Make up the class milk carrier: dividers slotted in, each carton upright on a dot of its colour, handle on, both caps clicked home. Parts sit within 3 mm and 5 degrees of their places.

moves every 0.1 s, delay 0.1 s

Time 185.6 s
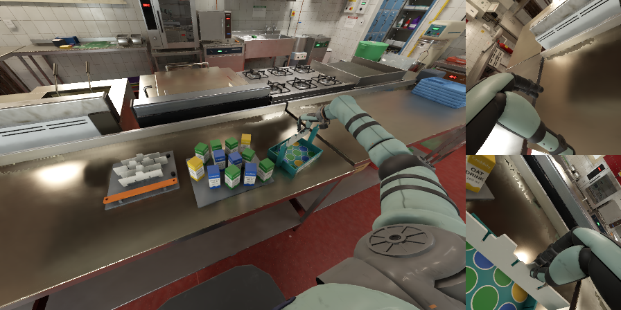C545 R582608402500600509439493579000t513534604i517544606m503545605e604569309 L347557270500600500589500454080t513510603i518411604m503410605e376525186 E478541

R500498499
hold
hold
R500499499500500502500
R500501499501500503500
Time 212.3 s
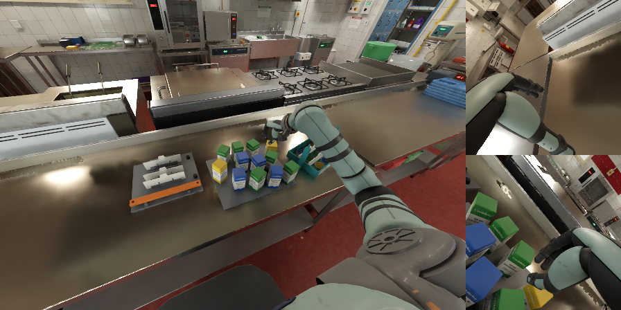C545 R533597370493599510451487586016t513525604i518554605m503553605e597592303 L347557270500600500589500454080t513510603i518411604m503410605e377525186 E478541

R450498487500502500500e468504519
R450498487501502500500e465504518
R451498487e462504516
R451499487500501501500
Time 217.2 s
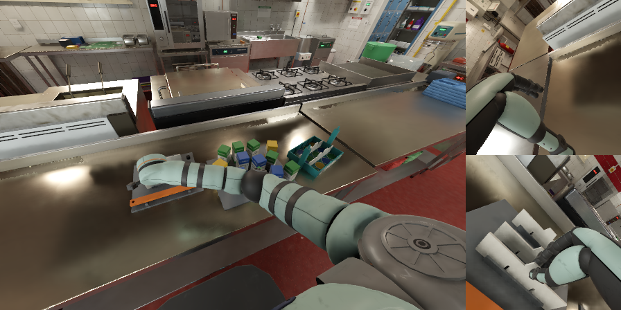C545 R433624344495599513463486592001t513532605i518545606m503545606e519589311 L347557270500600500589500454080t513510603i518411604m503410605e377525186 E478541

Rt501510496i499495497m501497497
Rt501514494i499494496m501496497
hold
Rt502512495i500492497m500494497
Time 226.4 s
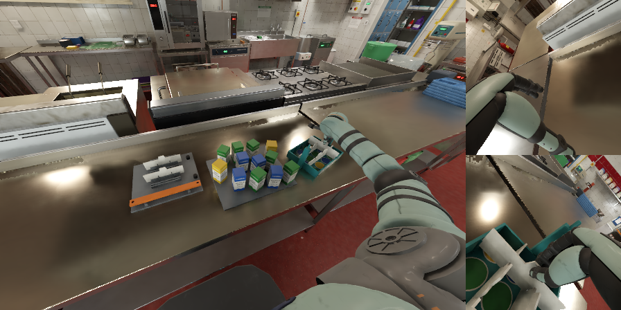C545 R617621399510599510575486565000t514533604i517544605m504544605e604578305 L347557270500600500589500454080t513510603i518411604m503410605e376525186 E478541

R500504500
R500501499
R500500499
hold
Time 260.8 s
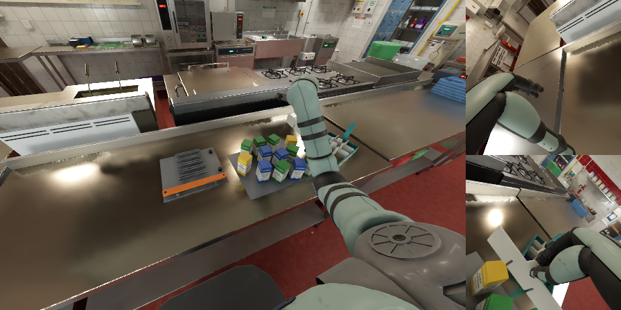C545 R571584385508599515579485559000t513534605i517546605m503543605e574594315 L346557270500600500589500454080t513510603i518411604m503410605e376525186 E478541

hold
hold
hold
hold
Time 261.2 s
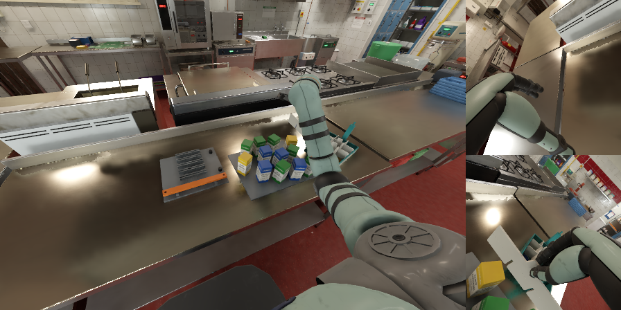C545 R572584385508599515579485559000t513534605i517546605m503543605e574593315 L346557270500600500589500454080t513510603i518411604m503410605e377525186 E478541

R500499499
hold
R500499499
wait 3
B498493500
B495480500
B493467500
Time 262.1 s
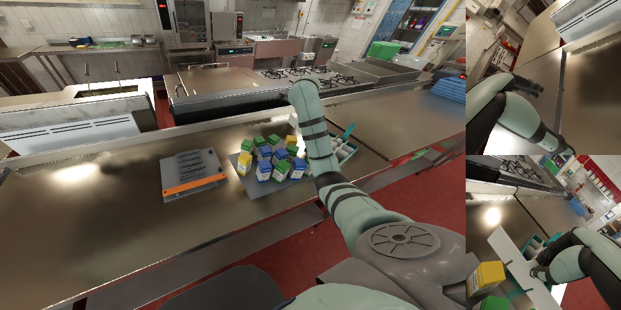C545 R572583385509599515579484559000t513534605i517546605m503543605e575594315 L347558270500600500589500454080t513510603i518411604m503410605e378525186 E478541

B490456500
B488448500
B487443500
B487443500
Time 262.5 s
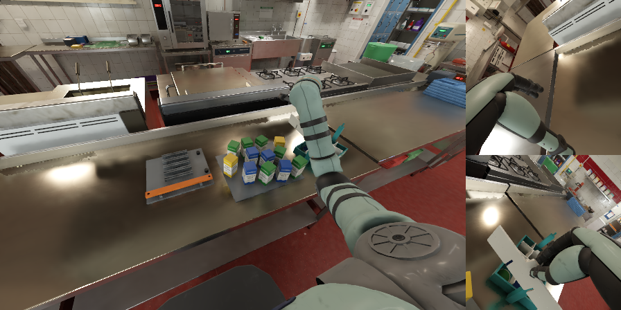C545 R573584385508599515579485559000t513534605i517546605m503543605e576593314 L348557271500600500589500454080t513510603i518411604m503410605e378525186 E478541

B488447500
B490454500
B492463500
B494475500
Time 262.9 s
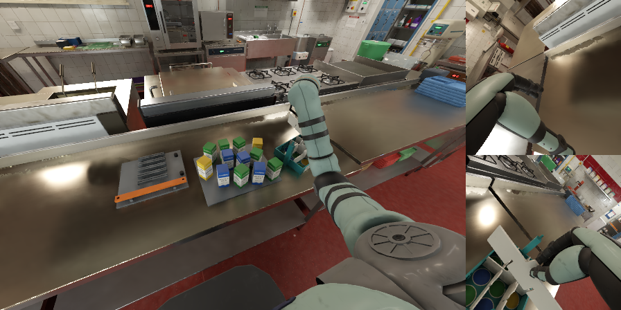C545 R571584385508599515579485559000t513534605i517546605m503543605e572594315 L346556270499600500589500454080t513510603i518411604m503410605e375525185 E478541

B497488500
hold
hold
hold
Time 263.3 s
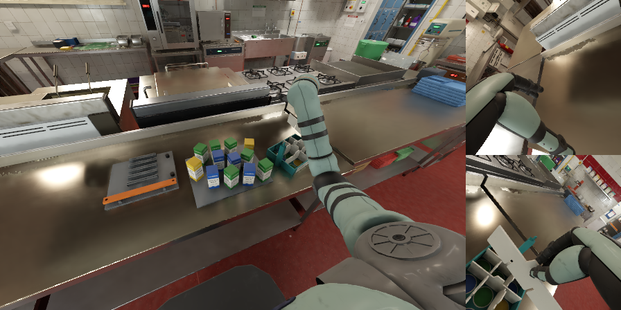C545 R571584385508599515579485559000t513534605i517546605m503543605e572594315 L345557270500600500589500454080t513510603i518411604m503410605e375525185 E478541

hold
hold
hold
hold
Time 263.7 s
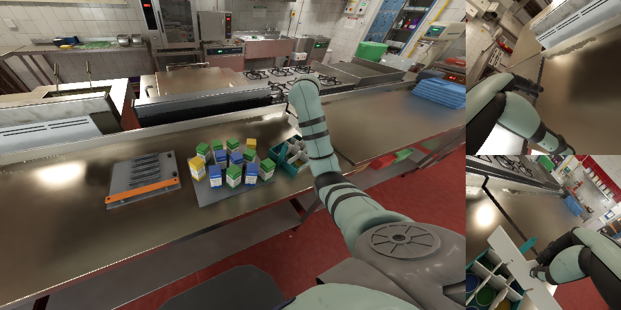C545 R572584385508599515579484559000t513534605i517546605m503543605e574594315 L347557270500600500589500454080t513510603i518411604m503410605e377525186 E478541

hold
hold
R500504499
R501511499
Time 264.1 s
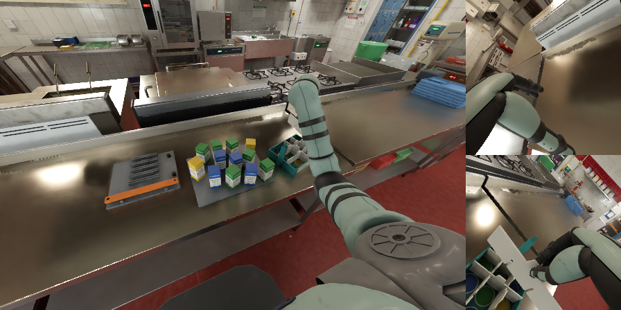C545 R572584385508599515579485559000t513534605i517546605m503543605e574594315 L346557270500600500589500454080t513510603i518411604m503410605e377525186 E478541

R502516498
R503521498
R502524499
R501525499e515504489
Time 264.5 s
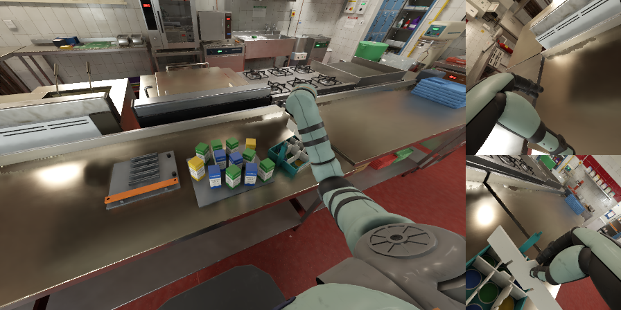C545 R572591385508599515579484559000t513534605i517546605m503543605e578596311 L346557270500600500589500454080t513510603i518411604m503410605e377525186 E478541

R501525499e515503490
R501523499
R501518498
R501512498
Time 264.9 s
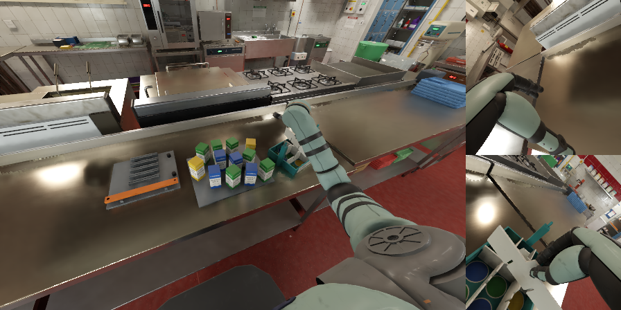C545 R572603385508599515579484559000t513534605i517546605m503543605e583598307 L346557270500600500589500454080t513510603i518411604m503410605e377525186 E478541

R501505499
hold
hold
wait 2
R500499499500497501500
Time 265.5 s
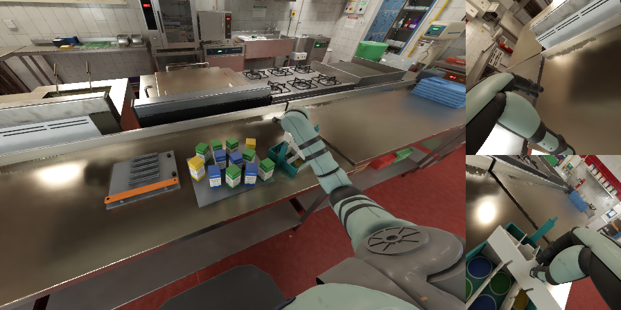C545 R572607385508599515579485559000t513534605i517546605m503543605e585599306 L346557270500600500589500454080t513510603i518411604m503410605e377525186 E478541

R500500499499495502500
R500500500499494502500
R500500500499493502500
R501500499498493502500
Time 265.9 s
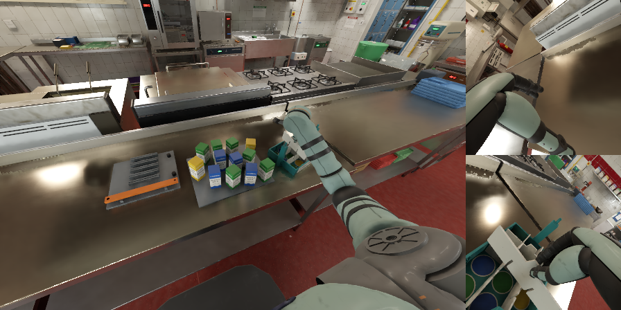C545 R572607385505599514576487564000t513534605i517546605m503543605e587598305 L346557270500600500589500454080t513510603i518411604m503410605e377525186 E478541

R501501499498493503500
R500501500498493503500
R499500500498493502500
R500504499499495501500
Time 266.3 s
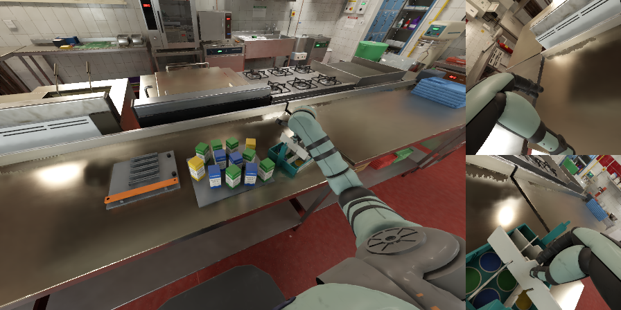C545 R572608385500599511569492572000t513534605i517546605m503543605e590597304 L346557270500600500589500454080t513510603i518411604m503410605e377525186 E478541

R501508499500498501500e506498496
R501505499500499501500
hold
R500499499
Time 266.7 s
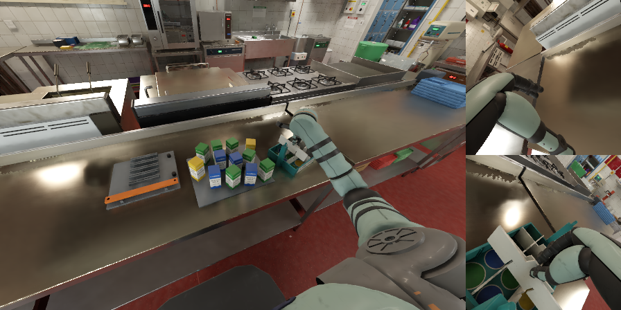C545 R571611385499599510565493576000t513534605i517546605m503543605e593596302 L346557270500600500589500454080t513510603i518411604m503410605e377525186 E478541

hold
R500500499
R501504499
R501507499
R501507499
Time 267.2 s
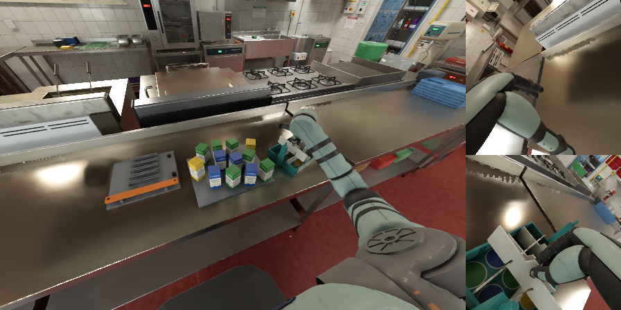C545 R571612385498599510565493576000t513534605i517546605m503543605e593596302 L346557270500600500589500454080t513510603i518411604m503410605e377525186 E478541

R500505499
R500504499
R501503499
R501502498
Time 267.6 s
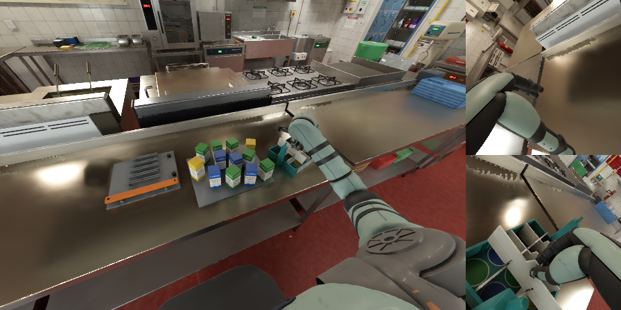C545 R571615385498599510565493576000t513534605i517546605m503543605e593597301 L346557270500600500589500454080t513510603i518411604m503410605e376525186 E478541

R502501497
R502502498
R501504499499500500500
R500506499499500499500
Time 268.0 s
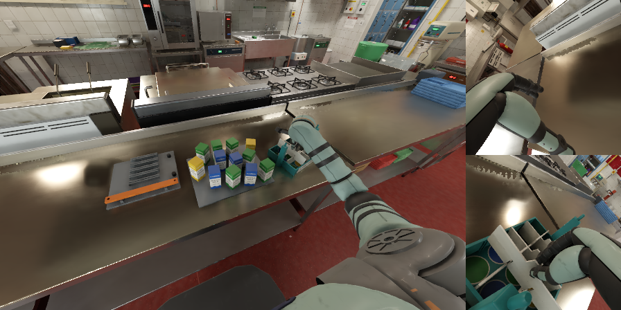C545 R572617385498599510565493576000t513534605i517546605m503543605e593598300 L346557270500600500589500454080t513510603i518411604m503410605e377525186 E478541

R500506500499500499500
R499508501497500499500
R499510502496500499500
R499509502495500499500
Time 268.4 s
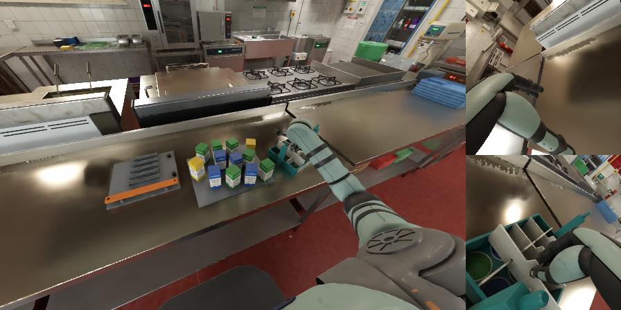C545 R571621385500600507565495576000t513534605i517546605m503543605e592598301 L346557270500600500589500454080t513510603i518411604m503410605e377525186 E478541

R500508501495500500500
R500505500497500501500
R500502499
hold
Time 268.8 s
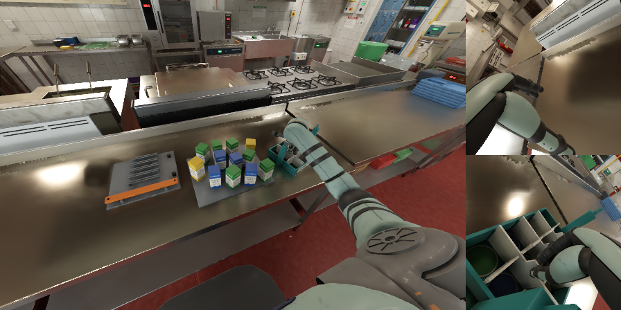C545 R571625386500600501565500576000t513534605i517546605m503543605e590598303 L346557270500600500589500454080t513510603i518411604m503410605e377525186 E478541

hold
R500492500
R501484500
R501479499
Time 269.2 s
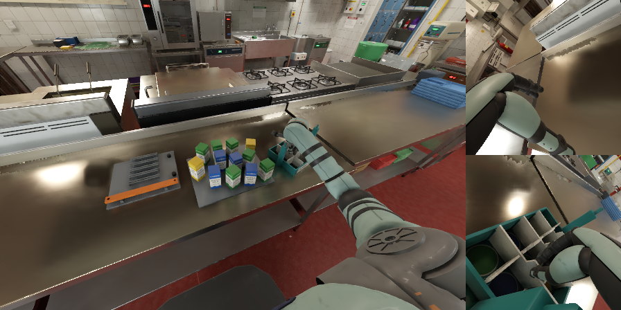C545 R571624386500600501565500576000t513534605i517546605m503543605e590598303 L346557270500600500589500454080t513510603i518411604m503410605e376525186 E478541

R500476499
R500474499e499492508
R501475499
R501479499
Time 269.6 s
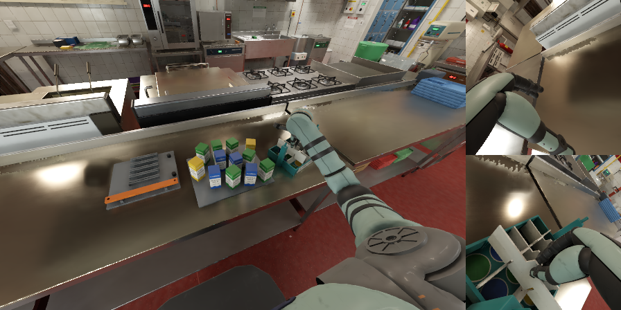C545 R571614386500600501565499576000t513534605i517546605m503543605e589596305 L346557270500600500589500454080t513510603i518411604m503410605e377525186 E478541

R500482499
R500489499
hold
R501498499
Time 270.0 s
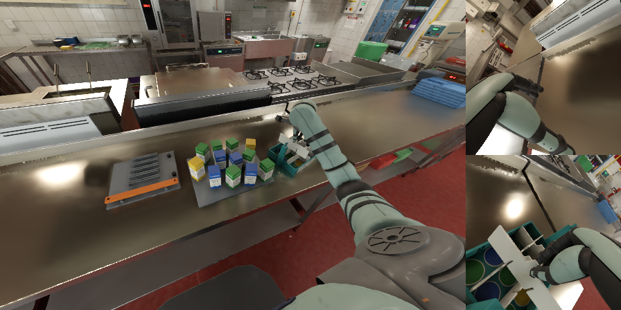C545 R571607386500600501565500576000t513534605i517546605m503543605e588594307 L346557270500600500589500454080t513510603i518411604m503410605e377525186 E478541

hold
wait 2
R501500498501500500500
R501501498503500501500
R502503497505500502500
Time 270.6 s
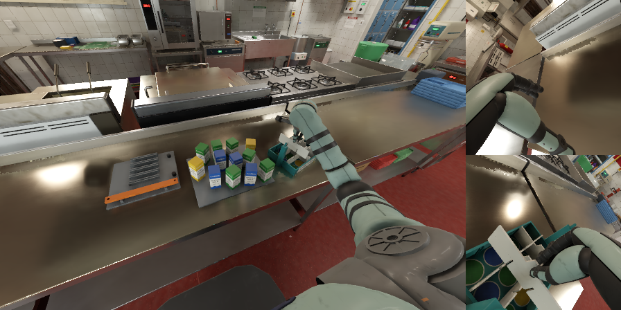C545 R571607385500600502565499576000t513534605i517546605m503543605e589594307 L346557270500600500589500454080t513510603i518411604m503410605e377525186 E478541

R502505497505500501500
R502506498504500501500
R501507498
R500505498
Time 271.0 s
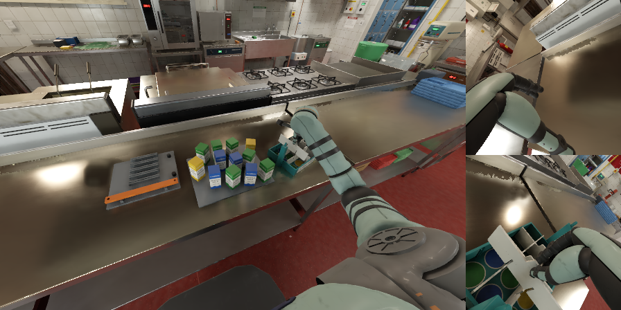C545 R571610385498600508565495576000t513534605i517546605m503543605e591596304 L346557270500600500589500454080t513510603i518411604m503410605e376525186 E478541

hold
hold
hold
R501502499
R502507499
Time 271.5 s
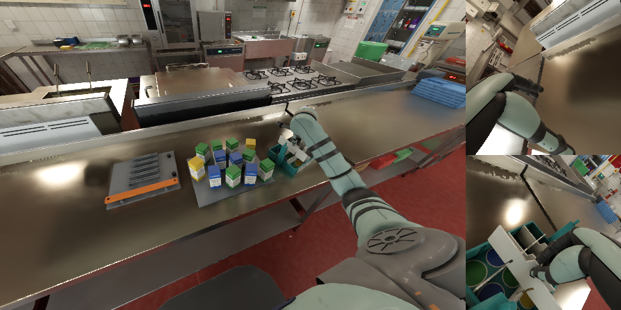C545 R571611385498600508565495576000t513534605i517546605m503543605e592597303 L346557270500600500589500454080t513510603i518411604m503410605e377525186 E478541

R501507500
R501505500501500500500
R501504499
R501503498
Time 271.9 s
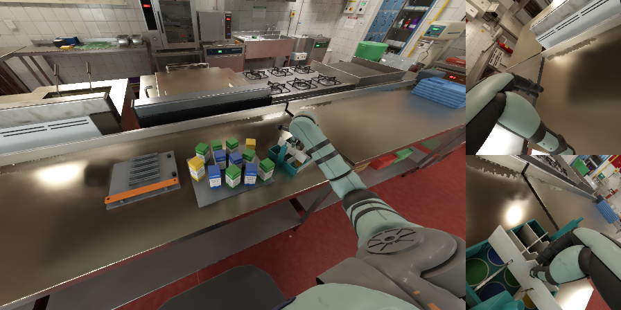C545 R571615385498600509565495576000t513534605i517546605m503543605e592597302 L346557270500600500589500454080t513510603i518411604m503410605e376525186 E478541

R501502497
R501502497
R501502498
R501503499
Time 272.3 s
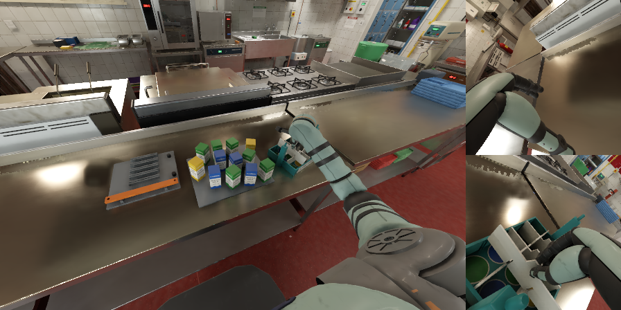C545 R572616384498600509565495576000t513534605i517546605m503543605e593598301 L346557270500600500589500454080t513510603i518411604m503410605e377525186 E478541

R501505500499500499500
R500507500
R499509501497500499500
R499510501496500499500
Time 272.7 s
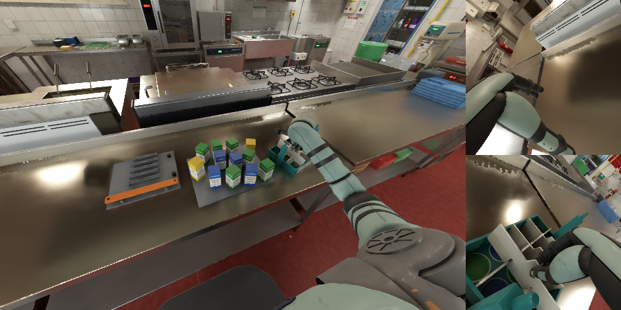C545 R572619385499600508565495576000t513534605i517546605m503543605e592598300 L346557270500600500589500454080t513510603i518411604m503410605e377525186 E478541

R499509501496500499500
R500508501496500499500
R501505500497500500500
R501502500
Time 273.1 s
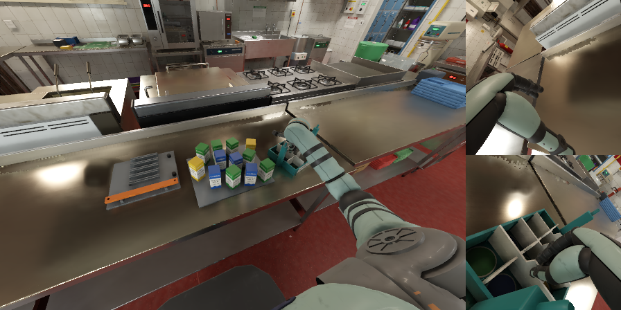C545 R571624385500600502565498576000t513534605i517546605m503543605e590599302 L346557270500600500589500454080t513510603i518411604m503410605e377525186 E478541

hold
R500499499
hold
hold
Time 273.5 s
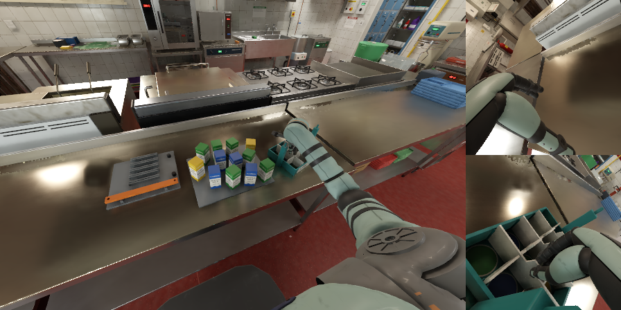C545 R571625386500600500565500576000t513534605i517546605m503543605e589599303 L346557270500600500589500454080t513510603i518411604m503410605e377525186 E478541

Rt501510497i500494498m500496498
Rt500503499i500498499m500498499
Rt500499500i500501500m500501500
Ri500502500m500502500
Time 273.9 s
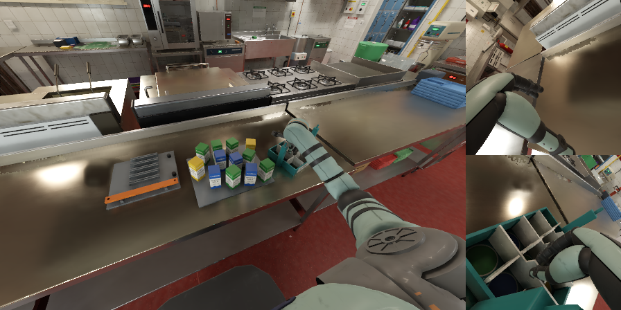C545 R571625386500600500565500576000t514533605i518546605m503543605e589599303 L346557270500600500589500454080t513510603i518411604m503410605e377525186 E478541

Rt500499500i500502500m500502500
Rt500498500i500502500m500503500
Rt500494500i500505500m500507500
Rt499489499i500511500m500512500
Rt499485499i500515500m501514500
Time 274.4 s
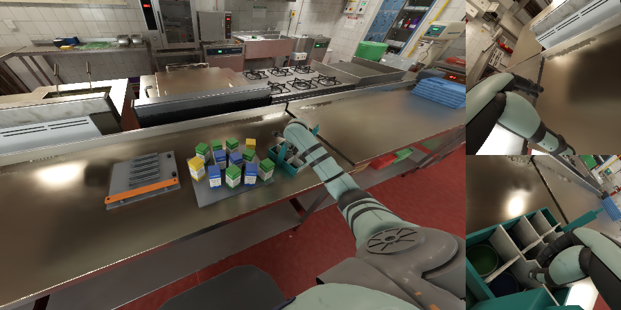C545 R571625386500600500565500576006t514530605i518550605m503548605e589599303 L346557270500600500589500454080t513510603i518411604m503410605e377525186 E478541

Rt499483499i500518500m501515500
Rt500484500i500516500m500516500
Ri500509500
Ri500503500
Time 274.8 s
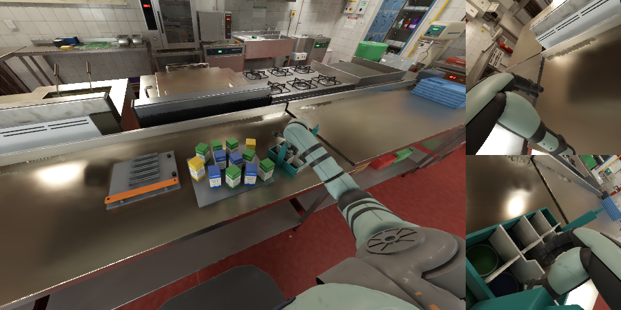C545 R571625386500600500565500576042t512512604i518569605m503566605e589599303 L346557270500600500589500454080t513510603i518411604m503410605e377525186 E478541

Rm500502500
hold
hold
hold
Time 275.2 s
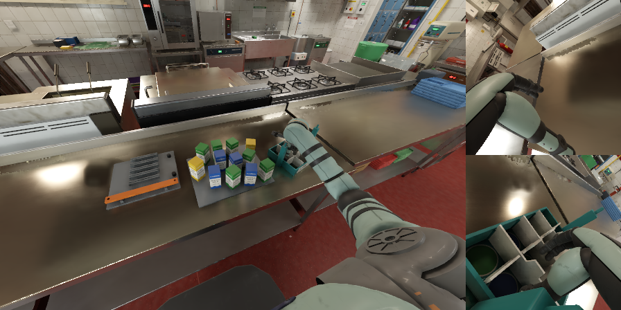C545 R571625386500600500565500576053t513507604i518572605m503572605e589599303 L346557270500600500589500454080t513510603i518411604m503410605e377525186 E478541

hold
R500497499
R501489499e502496504
R501479499e501494506
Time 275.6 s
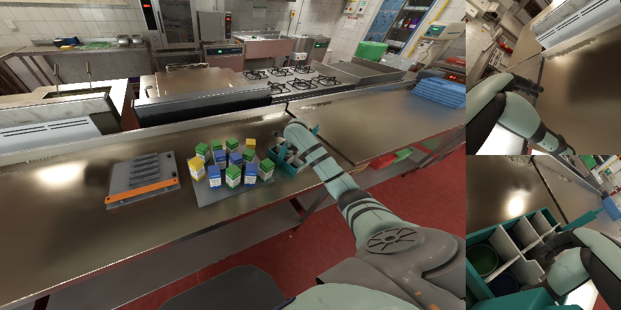C545 R571625386500600500565500576053t513507604i518572605m503572605e589599303 L346557270500600500589500454080t513510603i518411604m503410605e377525186 E478541

R501467499e497492509
R500456499e494490513
R497450498500499500500e491488516
R491451497500497500500e487489517
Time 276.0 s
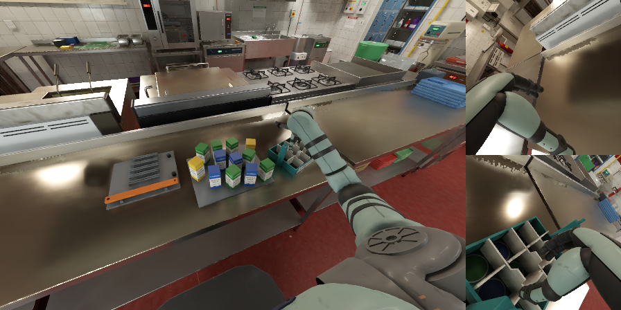C545 R571611386500600501565499576053t513507604i518572605m503572605e589595306 L346557270500600500589500454080t513510603i518411604m503410605e376525186 E478541

R477460495500492500500e483493516
R463472492499487500500e479498513
R456484490499485500500e479502509
R452494489500484500500
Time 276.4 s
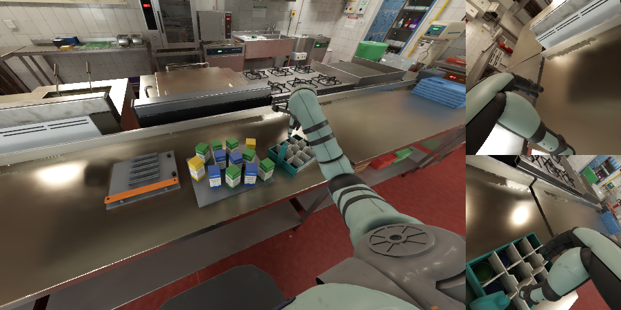C545 R561594383500600500555500583053t513507604i518572605m503572605e582592312 L346557270500600500589500454080t513510603i518411604m503410605e376525186 E478541

R450499488500483500500
R450499488500482500500
R451499489500482501500
R451499489500483501500
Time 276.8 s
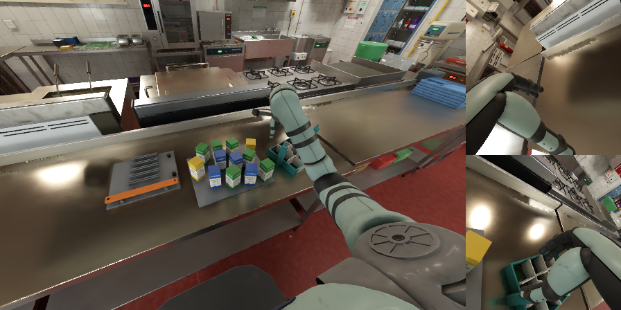C545 R539593378501600501532499595053t513507604i518572605m503572605e573594315 L346557270500600500589500454080t513510603i518411604m503410605e377525186 E478541

R450499489499483501500
R451499489499482500500
R451498488500482500500
R452499488500483501500
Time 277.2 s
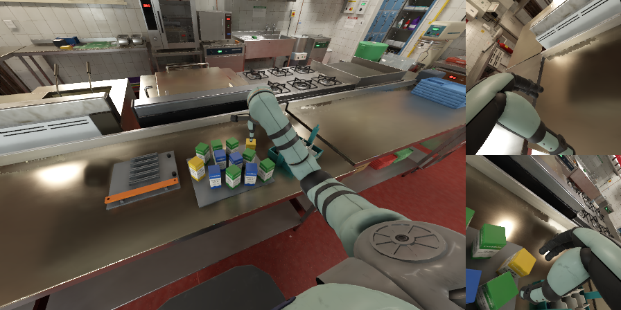C545 R516593374501600500505500600053t513507604i518572605m503572605e564594317 L346557270500600500589500454080t513510603i518411604m503410605e377525186 E478541

R453503489500484501500
R455508490500484501500
R465519492500487501500
R477530495500491501500
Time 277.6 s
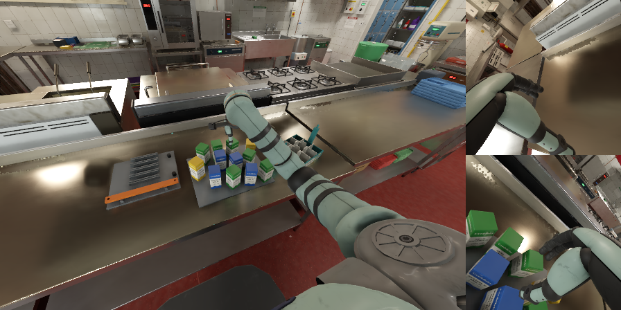C545 R495595369501600500480500598053t513507604i518572605m503572605e554593318 L346557270500600500589500454080t513510603i518411604m503410605e377525186 E478541

R490529497
R499521499500499501500
R502511499
R502503499
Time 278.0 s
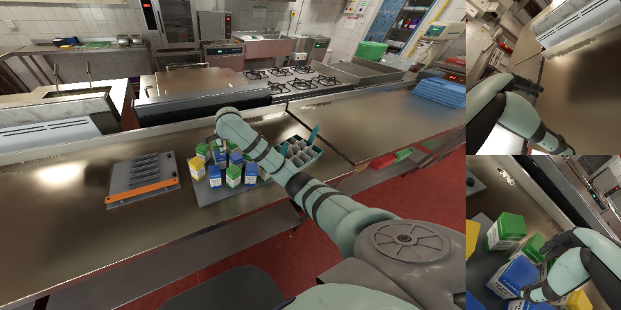C545 R488607367501600500471500596053t513507604i518572605m503572605e554597316 L347557270500600500589500454080t513510603i518411604m503410605e377525186 E478541

hold
hold
hold
hold
